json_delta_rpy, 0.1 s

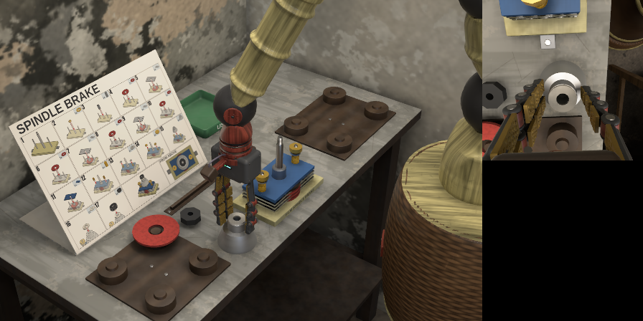R 505 63 63, 0 0 -100, -91 41 0, 52. Base. Camera 223 1225 1072, 19 -79 -58, -97 -22 -1

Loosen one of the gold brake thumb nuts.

{"arm": {"position": {"x": 0.0, "y": 0.0, "z": 7.0}}}
